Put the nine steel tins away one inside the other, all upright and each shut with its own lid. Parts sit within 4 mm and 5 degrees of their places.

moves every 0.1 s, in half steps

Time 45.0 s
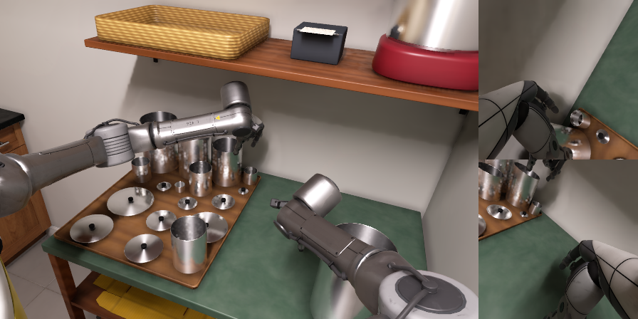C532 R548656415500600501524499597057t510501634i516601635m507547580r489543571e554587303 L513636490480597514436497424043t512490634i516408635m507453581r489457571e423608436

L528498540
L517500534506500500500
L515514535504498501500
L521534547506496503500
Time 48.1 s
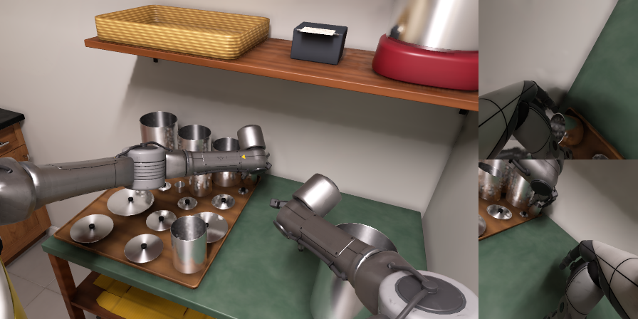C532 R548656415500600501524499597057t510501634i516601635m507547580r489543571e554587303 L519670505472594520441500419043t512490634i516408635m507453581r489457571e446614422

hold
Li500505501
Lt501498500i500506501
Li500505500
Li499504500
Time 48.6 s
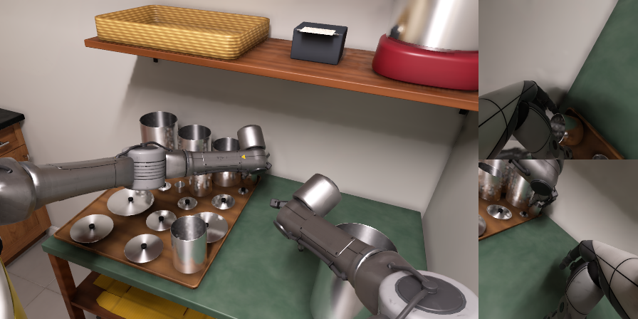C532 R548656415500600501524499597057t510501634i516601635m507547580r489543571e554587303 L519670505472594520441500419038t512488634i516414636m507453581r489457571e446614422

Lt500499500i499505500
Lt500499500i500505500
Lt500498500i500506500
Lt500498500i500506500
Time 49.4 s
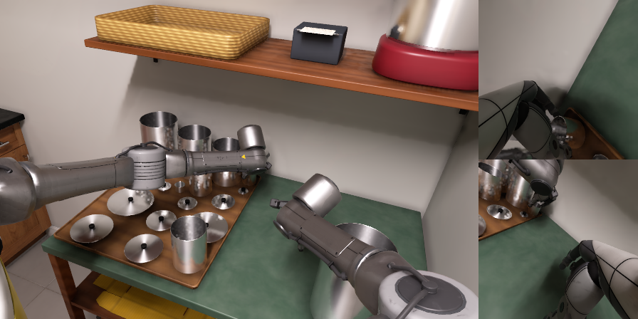C532 R548656415500600501524499597057t510501634i516601635m507547580r489543571e554587303 L519670505472594520441500419031t512486634i516424636m507453580r489457571e446614422

Lt501480497i502519495r500500497
Lt501477496i502521494m500500496r500500497
Lt502476496i503522494m500500497r500500497
Lt502476496m500500497r500500497
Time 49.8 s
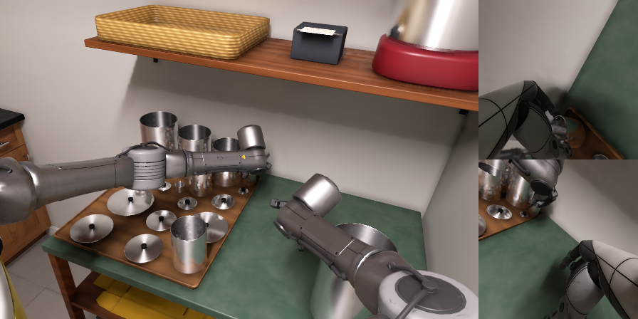C532 R548656415500600501524499597057t510501634i516601635m507547580r489543571e554587303 L519670505472594520441500419029t513485634i517425635m507453576r489457567e446614422

Lt502477496m500500497r500500497
Lt502477496m500500497r500500497
Lt502477496m500500497r500499497
L496486493t502477496m500500497r500499497
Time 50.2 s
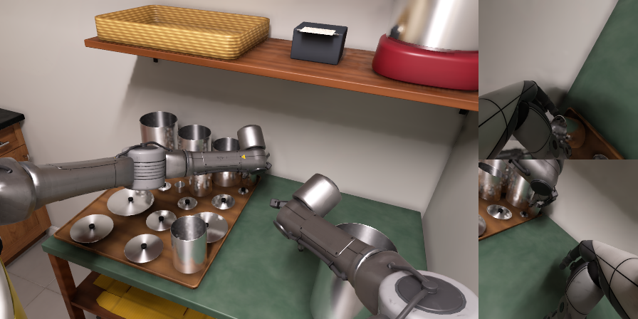C532 R548656415500600501524499597057t510501634i516601635m507547580r489543571e554587303 L519670505472594520441500419029t513484634i517425636m507453572r489456563e446614422

L496468493t502477496m500500497
L494458477500502500500t502477496m500499497r500499498
L492460449499506499500t502477496
L489466421499510499500t502477496m500499498r500499499
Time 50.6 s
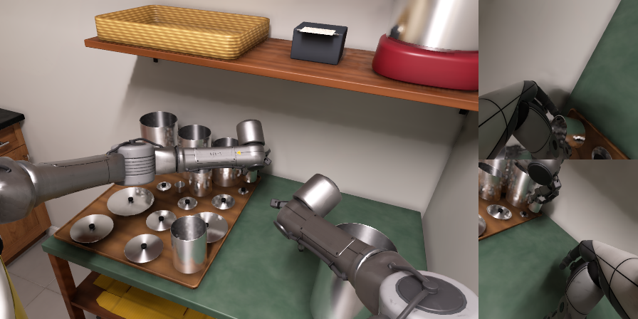C532 R548656415500600501524499597057t510501634i516601635m507547580r489543571e554587303 L519663498473594522438501421030t513484634i517425636m507452568r489455561e438615426

L487466401499514501500t502477496r499498499
L485468388499514501500t502477496e443518519
L488474383499514501500t502477496
L489482381499516501500t502477496
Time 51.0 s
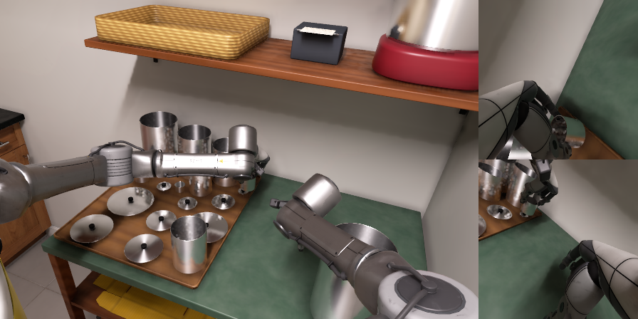C532 R548656415500600501524499597057t510501634i516601635m507547580r489543571e554587303 L516657476476594525430502428030t513484634i517425636m507452567r488453560e424620431

L488492383497516503500t502477496
L488504383496516501500t502477496
L488514383497516503500t503477496
L488522383497514503500t503477496e492530489
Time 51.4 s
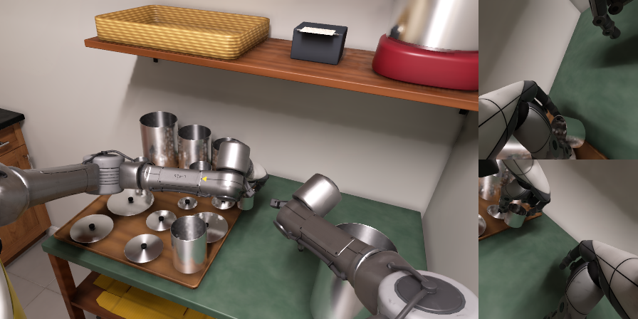C532 R548656415500600501524499597057t510501634i516601635m507547580r489543571e554587303 L513658452479594528422501437030t513484634i517425636m507452567r488453560e417626431

L489528384497514503500t503477496
L489530392499514501500
L492532404499514501500
L493534428499510501500
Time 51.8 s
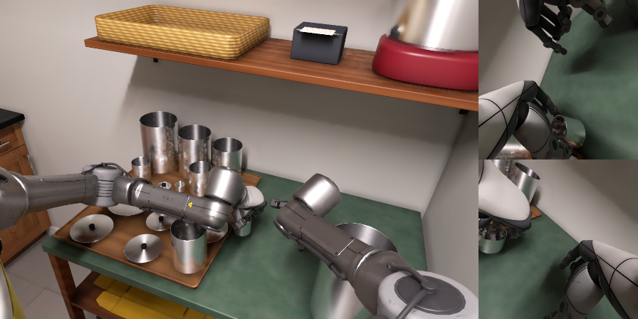C532 R548656415500600501524499597057t510501634i516601635m507547580r489543571e554587303 L512665432482594529416501445030t513484634i517425636m507452567r488453560e416633428

L497536460
L499534484
L499526496
L497514497
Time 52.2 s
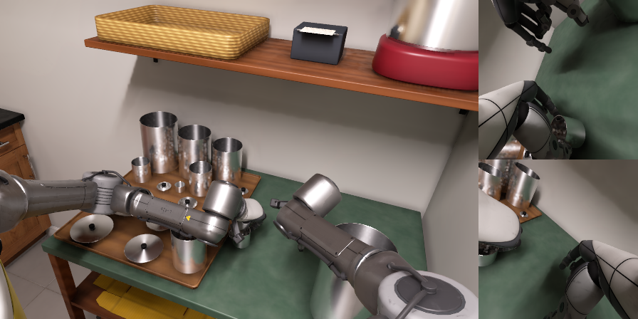C532 R548656415500600501524499597057t510501634i516601635m507547580r489543571e554587303 L511671429481594529416500446030t513484634i517425636m507452567r488453560e415638425

L499506496
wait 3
L499498499
Lt503482498i502517496
Lt501494500i500506499
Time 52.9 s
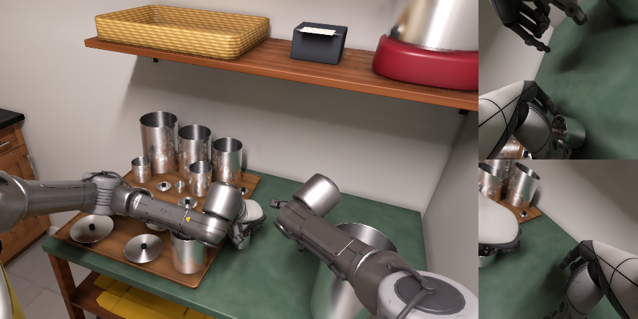C532 R548656415500600501524499597057t510501634i516601635m507547580r489543571e554587303 L511671429481594529416500446031t513485634i517424636m507452567r488453560e415638425

Lt500501500i500499500
hold
Li500499500
Lt500501500
Lt499503500i500498500
Lt499506500i500491500m500501504r500501503
Lt499507500i500486500m500501506r501503507
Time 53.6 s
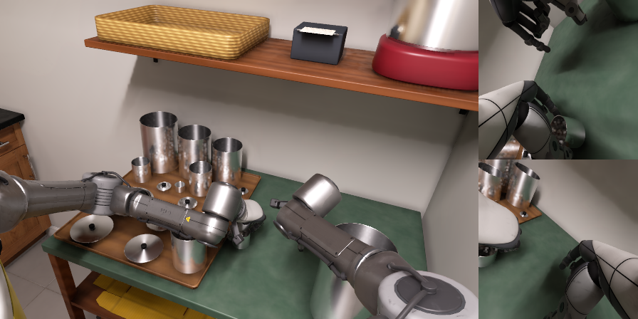C532 R548656415500600501524499597057t510501634i516601635m507547580r489543571e554587303 L511672429481594529416500446040t512491634i517416636m507452570r489454562e415638425

Lt499508500i500486500m500500507r501503507
Lt499508500i500488500m500500507r500502506
Lm500500506r500501504
Lt500502499r500500503
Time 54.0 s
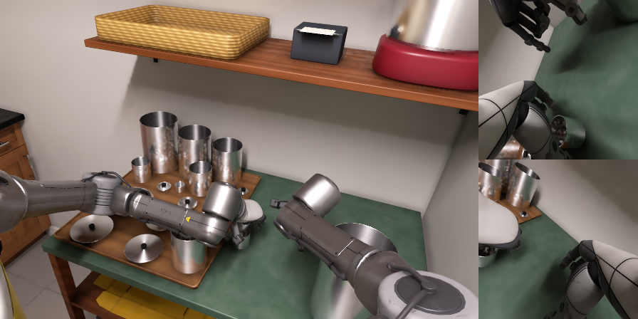C532 R548656415500600501524499597057t510501634i516601635m507547580r489543571e554587303 L511672429481594529416500446056t510499634i517402636m507453578r489457570e415638425

Lt500499500m500500502
Lt500498500
Lt500498500m500500501
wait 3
L500498500
L501500501
hold
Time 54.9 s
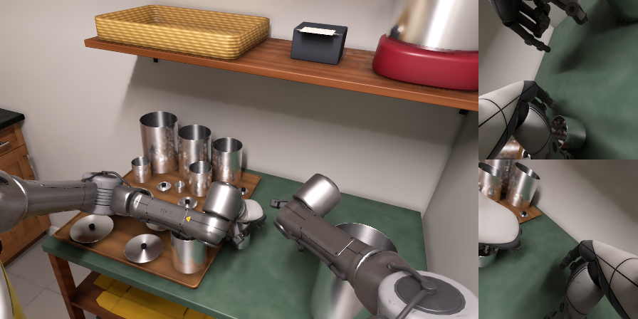C532 R548656415500600501524499597057t510501634i516601635m507547580r489543571e554587303 L511672429481594529416500446053t511497634i517402636m507453580r489456571e415638425

hold
hold
L500484497
L500472497
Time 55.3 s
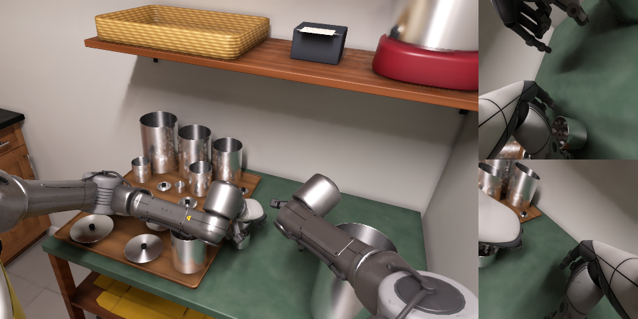C532 R548656415500600501524499597057t510501634i516601635m507547580r489543571e554587303 L512670429481594529416500446053t511497634i517402636m507453580r489456571e415638425

L499462499e510478510
L500460500
L500466500
L500478497
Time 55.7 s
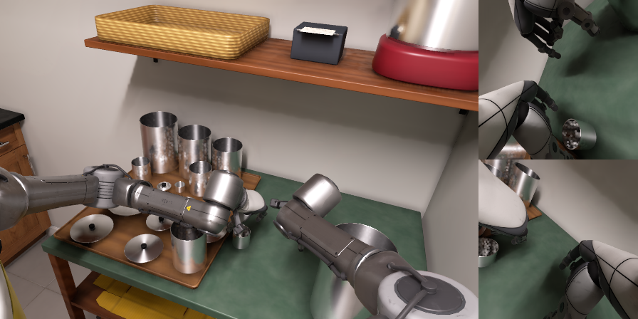C532 R548656415500600501524499597057t510501634i516601635m507547580r489543571e554587303 L512663429482594529416500446053t511497634i517402636m507453580r489456571e417634427

L500488497
hold
hold
Lt499508500m498505500
Lt498512499m498500505
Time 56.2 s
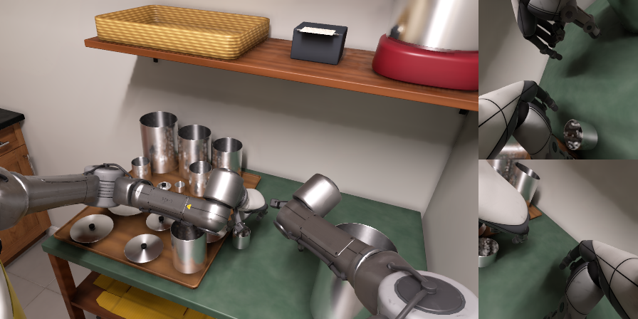C532 R548656415500600501524499597057t510501634i516601635m507547580r489543571e554587303 L512663429481594529416500446057t510502634i517402636m506455581r489456571e417633427

Lt498515498m498497508
Lt498515496m500497508
Lt498513495m500496508
Lm500496508
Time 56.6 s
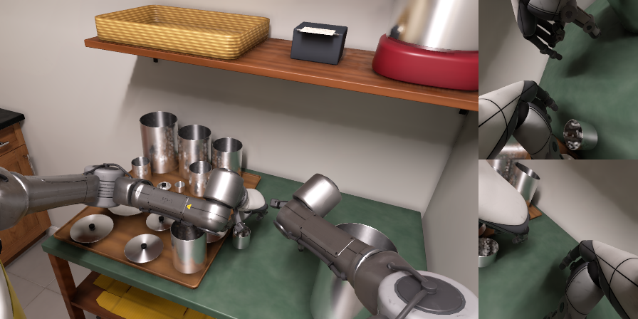C532 R548656415500600501524499597057t510501634i516601635m507547580r489543571e554587303 L512663429481594529416500446078t508520629i517401636m505451591r489456571e417633427

Li499500500m500495508
Lm501495508
Lm501494508
Li499502500m500494508
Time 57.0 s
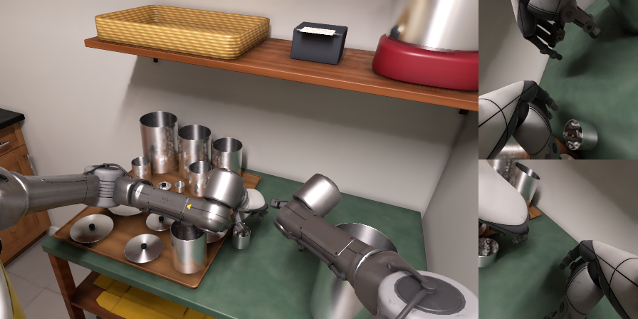C532 R548656415500600501524499597057t510501634i516601635m507547580r489543571e554587303 L512663429481594529416500446083t507522628i519400636m505445601r489456571e417634427

Lm500493508
Lm500492507
L496496499m500492507
L486486506499498499500m500491507
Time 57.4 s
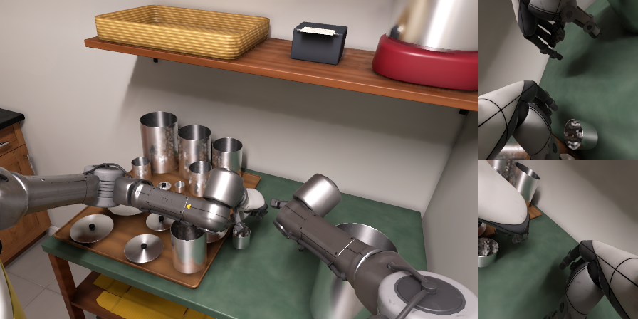C532 R548656415500600501524499597057t510501634i516601635m507547580r489543571e554587303 L511662429481594529416500446088t507522628i517401636m505436611r489456571e417633427

L470476515497496497500m501491506
L445474527496492493500m501490506
L421478536496488490500m501490505
L404486539494486491500m500492505
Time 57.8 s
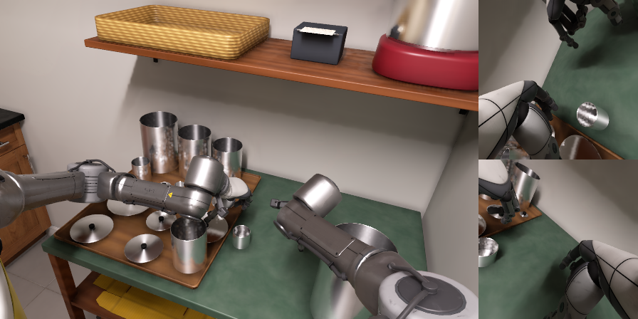C532 R548656415500600501524499597057t510501634i516601635m507547580r489543571e554587303 L499658436485596525420503440094t507522628i517400636m506424619r489456571e406633430

L397492537494486491500m500494504e395494513
L394498537494486491500m500496504
L395498539494486491500m501496504
L394498537494486491500m501496504
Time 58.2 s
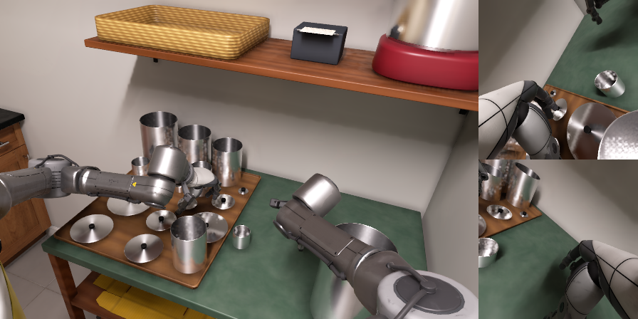C532 R548656415500600501524499597057t510501634i516601635m507547580r489543571e554587303 L477657444490598519426506433096t507522628i517400636m506419624r489456571e382632432

L394498537494486491500m501496503
L394498537494486491500m501496503
L396498540494486491500m501496503e387462479
L406498547494486491500m501495503
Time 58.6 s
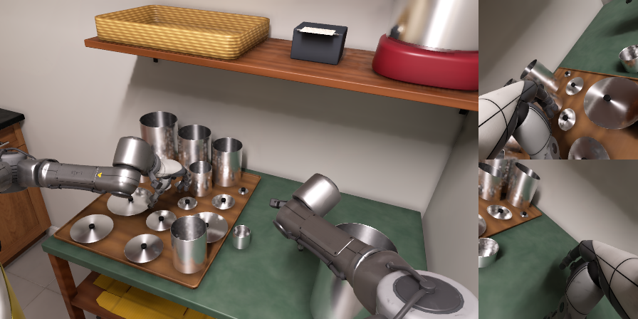C532 R548656415500600501524499597057t510501634i516601635m507547580r489543571e554587303 L456658453495599514434507425098t507522628i517400636m506416628r489456571e356626428

L422498557494486491500m501495503
L453498560496488493500m501495503
L481498558497490494500m501496503
L501498547499494496500m501496503
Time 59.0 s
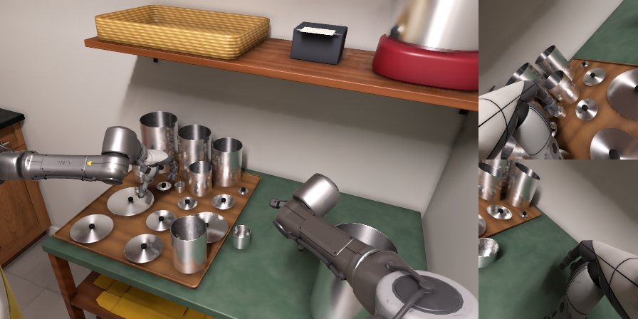C532 R548656415500600501524499597057t510501634i516601635m507547580r489543571e554587303 L448658465499599510440508420100t507522628i518401636m506411632r489456571e345621425

L508500537500496497500m501495502
L515508541499494496500m501495502
L519520551497492494500m501495502
L515538544499490493500
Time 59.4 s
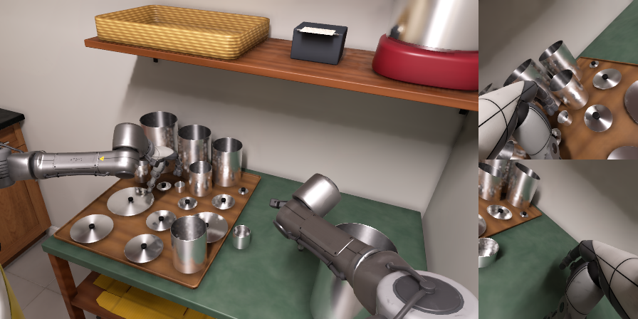C532 R548656415500600501524499597057t510501634i516601635m507547580r489543571e554587303 L451661475502600508444508417103t507522628i518401636m506405635r489456571e349623427

L510550527499490493500m501498501
L504546510
L500530500500496497500
L499514496
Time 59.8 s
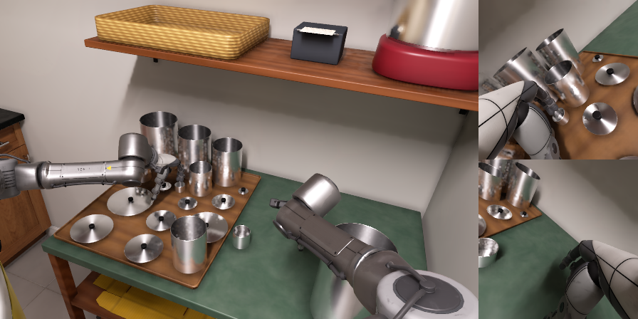C532 R548656415500600501524499597057t510501634i516601635m507547580r489543571e554587303 L452669478504600507448508415103t507522628i518401636m506404635r489456571e352629425

hold
hold
hold
L500510500t500498501
L500524500
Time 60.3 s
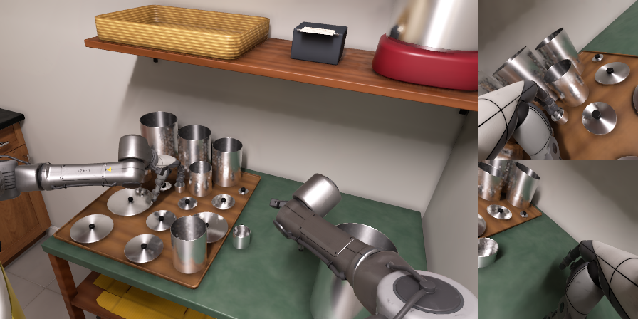C532 R548656415500600501524499597057t510501634i516601635m507547580r489543571e554587303 L452671478504600507448508415103t507522628i518401636m506404635r489456571e352631424

L500526500t500499501
L500520497t500501500
Lt500502499
hold
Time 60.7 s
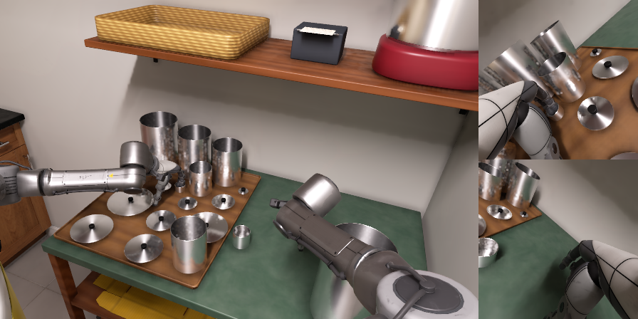C532 R548656415500600501524499597057t510501634i516601635m507547580r489543571e554587303 L452675478504600507448508415102t507521629i518401636m506404635r489456571e352633423

L499498499
Lt500499500
Lm501506500
Lt500498501m501504501
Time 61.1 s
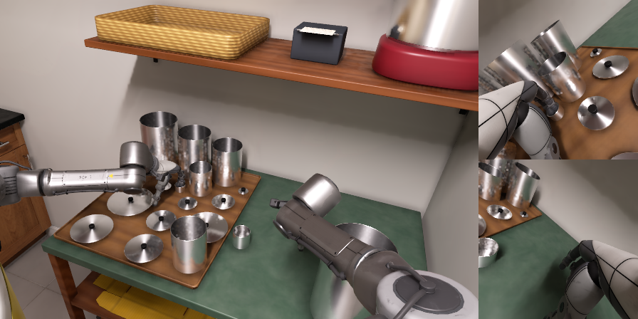C532 R548656415500600501524499597057t510501634i516601635m507547580r489543571e554587303 L452675478504600507448508415102t507522628i518401636m506405635r489456571e352633423

Lt500498501m502504502
Lm502504501
Lt500501500m501505501
Lt500501500m501506500
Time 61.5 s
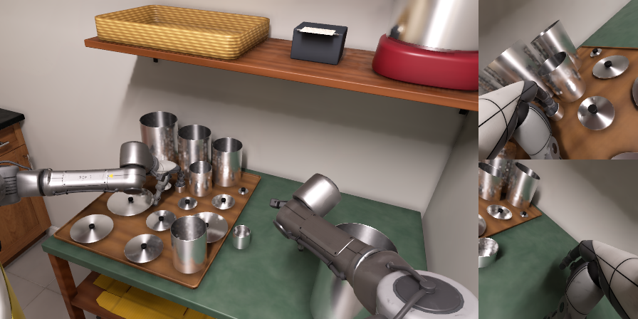C532 R548656415500600501524499597057t510501634i516601635m507547580r489543571e554587303 L452675478504600507448509415099t507521629i518403636m506408637r489456571e352633423

Lm501506500
Lt500501499m501506500
Lm501506500
Lm501506500
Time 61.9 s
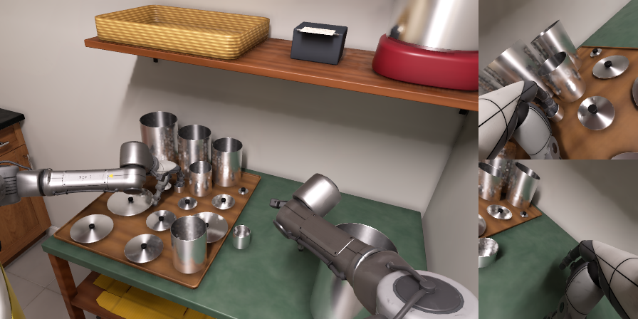C532 R548656415500600501524499597057t510501634i516601635m507547580r489543571e554587303 L452675478504600507448509415098t507522628i518404636m506412637r489456571e352633423

Lt500498501m501506500
Lt500497501m502507499
Lt500498501
L500496497
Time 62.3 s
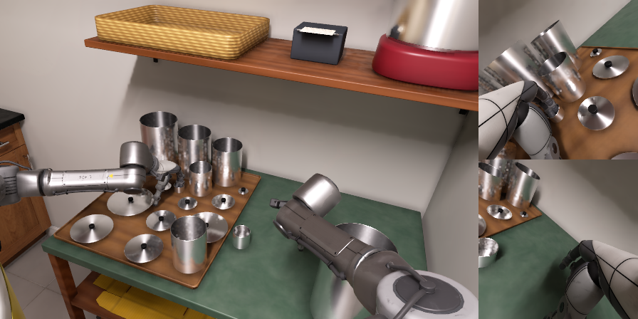C532 R548656415500600501524499597057t510501634i516601635m507547580r489543571e554587303 L452675478504600507448509415094t508520629i518405636m506414637r489456571e352633423

L499484496e501488507
L500466494
L504448487
L511436477t500501500
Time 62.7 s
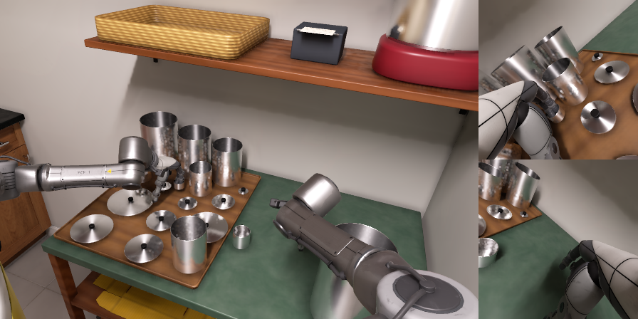C532 R548656415500600501524499597057t510501634i516601635m507547580r489543571e554587303 L452670477505600507448509415093t508520629i518405636m506415637r489456571e352630424

L519422465
L524410451t500501499
L540412441t500502499
L557426435t500501499
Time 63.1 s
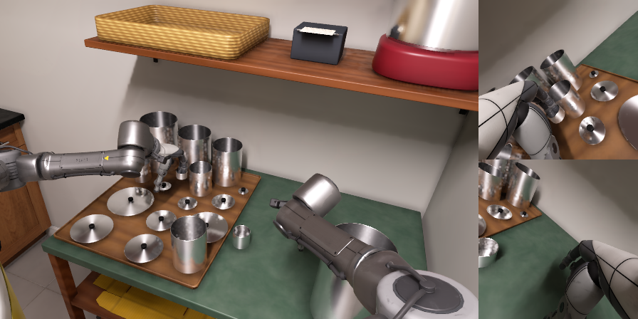C532 R548656415500600501524499597057t510501634i516601635m507547580r489543571e554587303 L458653468505600508448509415095t507521628i518405636m506415637r489456571e356625429

L573452437t500499501e580502527
L580478441
L571494452
L557504464t500502499
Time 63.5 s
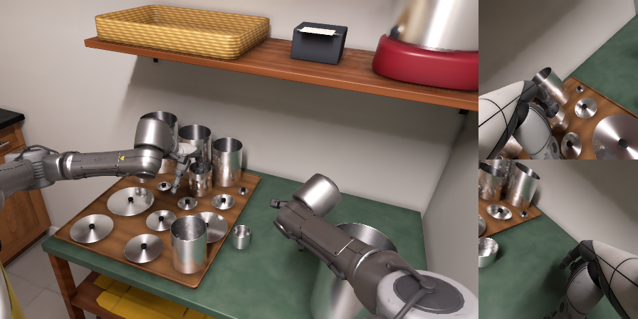C532 R548656415500600501524499597057t510501634i516601635m507547580r489543571e554587303 L473647457504600508448509415094t507520629i518405636m506415637r489456571e372627433

L544506473t500502499
L538508476
L547510471501498499500
L565514458
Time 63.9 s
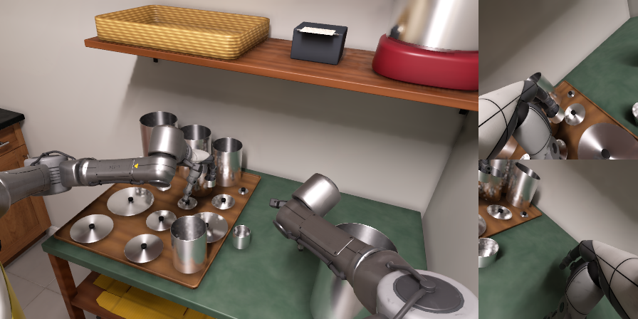C532 R548656415501600501524499597057t510501634i516601635m507547580r489543571e554587303 L482649452504600507449509415096t507522628i518405636m506415637r489456571e382631432

L577510447t500499500
L574502441500498500500e588514492
L556494448
L536488456t500498501
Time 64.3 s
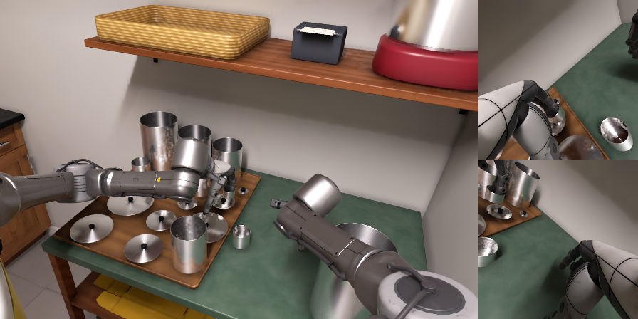C532 R548656415500600501524499597057t510501634i516601635m507547580r489543571e554587303 L497651441504600508450509414094t507521628i518405636m506415637r489456571e399634430

L521486459
L517488455500498500500
L522508445t500501500
L526534432
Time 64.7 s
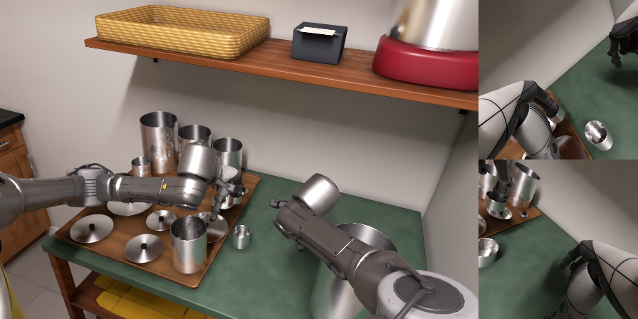C532 R548656415500600501524499597057t510501634i516601635m507547580r489543571e554587303 L501650432505600508451509413093t508520629i518405636m506415637r489456571e407637428

L523552432t500502499
L517556444500500500500t500502499e519530473
L510546462e510520482
L506534475t500500501
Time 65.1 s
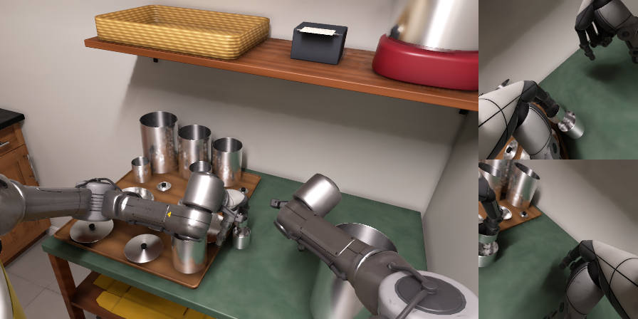C532 R548656415500600501524499597057t510501634i516601635m507547580r489543571e554587303 L505661421504600508451509413096t507522628i518405636m506415637r489456571e411643422

L503518486
Lt500501500
hold
hold
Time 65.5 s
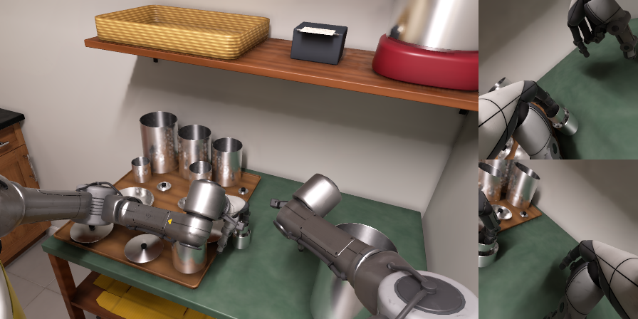C532 R548656415500600501524499597057t510501634i516601635m507547580r489543571e554587303 L506663419504600508451509413095t507521629i518405636m506415637r489456571e412644421

L500506500t500502499
L500516500
L501522499
L500524497t500499500
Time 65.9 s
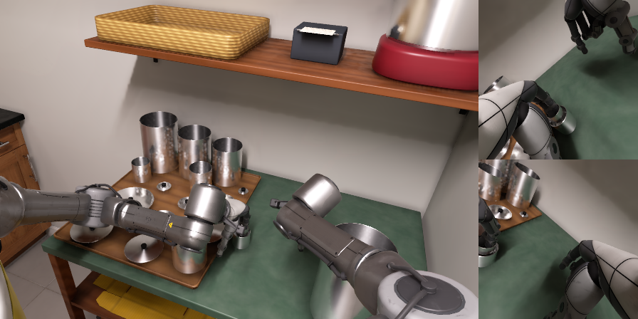C532 R548656415500600501524499597057t510501634i516601635m507547580r489543571e554587303 L506667419504600508451509413096t507522628i518405636m506415637r489456571e411645421

L499528496
L497530494t500499501
L499526496t500498501
L497522497t500499501
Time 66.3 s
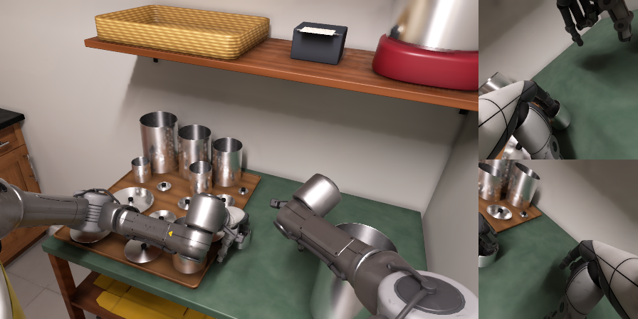C532 R548656415500600501524499597057t510501634i516601635m507547580r489543571e554587303 L506673419504600508451509413094t507521629i518405636m506415637r489456571e409648419

L497518497t500501499
L499512499
hold
L499500499
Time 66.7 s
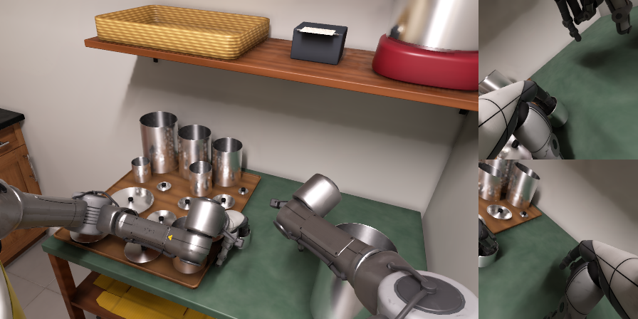C532 R548656415500600501524499597057t510501634i516601635m507547580r489543571e554587303 L506675419504600508451509413095t507522628i518405636m506415637r489456571e408649418

hold
Lt500498501
Lt500497502m501495500
Lm500493501
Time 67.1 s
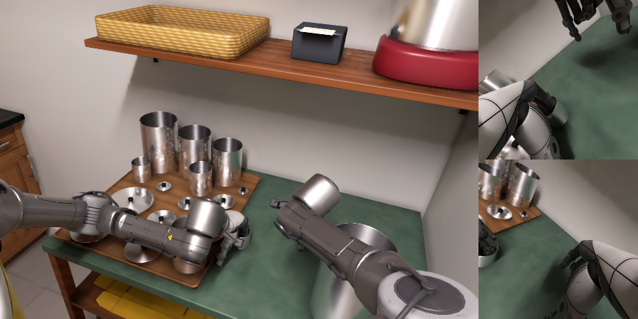C532 R548656415500600501524499597057t510501634i516601635m507547580r489543571e554587303 L505675419504600508451509413096t507520629i518404636m506412637r489456571e408649418

Lt500501500m500492501
L500498497t500503499m501495499
hold
Lm501497498
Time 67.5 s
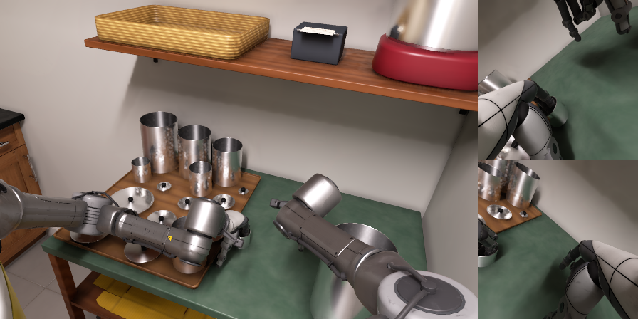C532 R548656415500600501524499597057t510501634i516601635m507547580r489543571e554587303 L506675419504600508451509413101t507522629i518401636m505407636r489456571e408649418

Lm501497499
hold
hold
hold
L496498493e501496504
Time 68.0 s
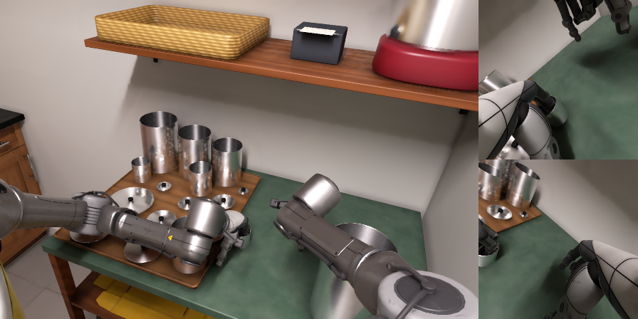C532 R548656415500600501524499597057t510501634i516601635m507547580r489543571e554587303 L506675419504600508451509413103t507523628i518401636m505405636r489456571e408649418

L493494490
L496486493
L499478496
L500466497
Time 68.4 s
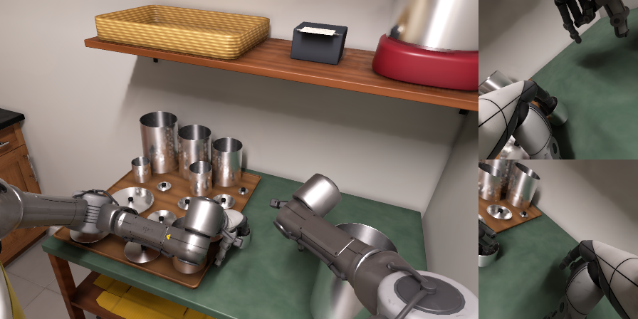C532 R548656415500600501524499597057t510501634i516601635m507547580r489543571e554587303 L505673418505600508451509413104t507523628i518401636m505405636r489456571e409648419

L499456499
L499458499
L499468499
L500482497
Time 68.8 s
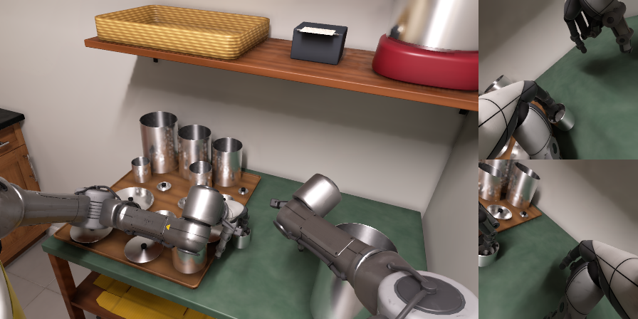C532 R548656415500600501524499597057t510501634i516601635m507547580r489543571e554587303 L505666418505600508451509413104t507523628i518401636m505405636r489456571e411646420

hold
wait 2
Li499500500m501500500
Lt500497501i498496500m500510497
Lt501493503i499492500m500532481
